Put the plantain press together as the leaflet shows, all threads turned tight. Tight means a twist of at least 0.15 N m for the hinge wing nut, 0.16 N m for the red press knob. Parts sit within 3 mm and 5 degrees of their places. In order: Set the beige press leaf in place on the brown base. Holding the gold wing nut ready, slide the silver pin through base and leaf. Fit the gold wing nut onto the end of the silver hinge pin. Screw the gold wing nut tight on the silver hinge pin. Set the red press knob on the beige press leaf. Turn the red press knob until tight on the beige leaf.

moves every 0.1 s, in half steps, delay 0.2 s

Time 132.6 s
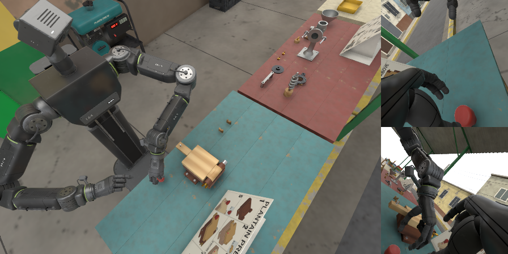C557 R415691309563574523570433525038t513505605i513573606m505537562r492534556l482533550e299673299 L441714324500600500521500598046t512490604i520431605m505432605r491466555l482467550e479652411

L502558505
L500554504
L498546504
L499540502
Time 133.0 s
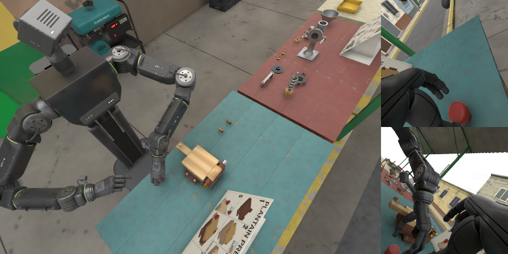C557 R415691309563574523570433525038t513505605i513573606m505537562r492534556l482533550e299673299 L441720324500600501521499598046t512490604i520431605m505432605r491466555l482467550e479655411

L499526502
L501514503
hold
hold
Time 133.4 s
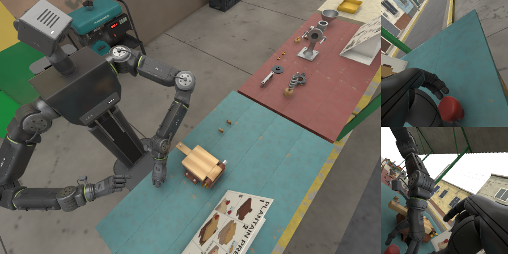C557 R415691309563574523570433525038t513505605i513573606m505537562r492534556l482533550e299673299 L441726324500600501521499598046t512490604i520431605m505432605r491466555l482467550e477659411

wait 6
Lt500493500i500506500m500505500
Lt500488500i500511500m500511500
Lt500488500i500512500m500512500
Lt501496500i500501501m500501500
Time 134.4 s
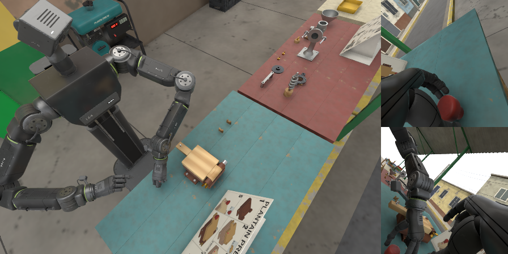C557 R415691309563574523570433525038t513505605i513573606m505537562r492534556l482533550e299673299 L441727324500600501521499598044t512489604i520432605m505432605r491466555l482467550e477659411

Lt501490498i499502500m500502499r500500498l501499498
Lt502483495i499505498m500505497
L500496504t501483495i499508498m500508497r500500498
L501488503t501482496i499511498m500510497r500500498l501500498
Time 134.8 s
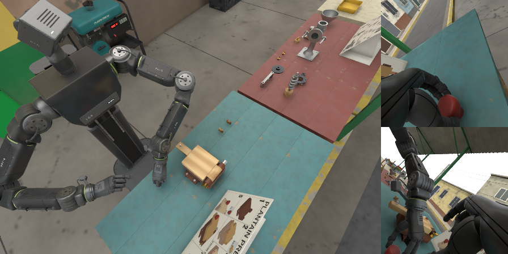C557 R415691309563574523570433525038t513505605i513573606m505537562r492534556l482533550e299673299 L441727324500600501521499598031t513482604i520439606m505438605r491466555l482467550e477659411

L501476503t501483496r500500498
L499462502r500500498l500500498
L499450502r500500498l500500498
L499436502e512458503
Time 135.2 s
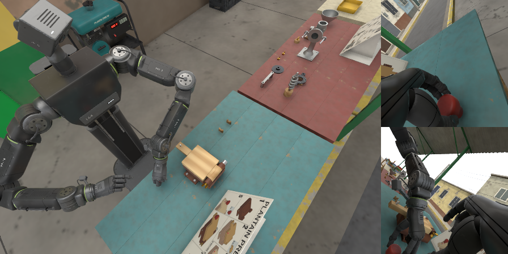C557 R415691309563574523570433525038t513505605i513573606m505537562r492534556l482533550e299673299 L442725324500600501521499598028t512480604i520440605m505439605r491466552l483467547e478659411

L499420502r500500498l500500498
L498406504
L498414504r500499498l500499498
L498442504
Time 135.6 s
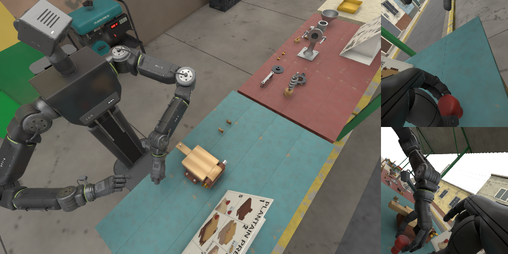C557 R415691309563574523570433525038t513505605i513573606m505537562r492534556l482533550e299673299 L442716324500600500521500598028t512480604i520440605m505440605r492466550l482467545e479653411

hold
hold
Lr500499499l500499499
hold
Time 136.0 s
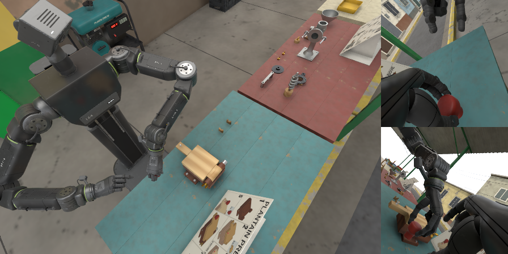C557 R415691309563574523570433525038t513505605i513573606m505537562r492534556l482533550e299673299 L441706324500600500521500598028t512480604i520440605m505440605r492465548l482466543e480647412

L502498505500496500500
L508496515499476502500
L517494528499454502500
L524494538499434502500
